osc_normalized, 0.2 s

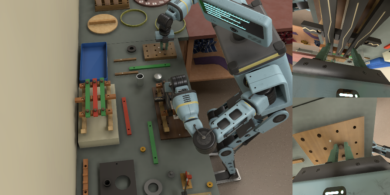R 393 -418 26, 0 0 -100, -100 -1 0, 19. L 406 -5 101, 0 -52 -86, 100 0 0, 66. Base. Camera 660 1141 1459, -6 -63 -77, -99 11 -2

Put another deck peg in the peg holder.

[0.000, 0.000, 0.000, 0.000, 0.000, 0.000, 0.48, 0.000, 0.000, 0.000, 0.000, 0.000, 0.000, -0.20, 0.000, 0.000, 0.000]
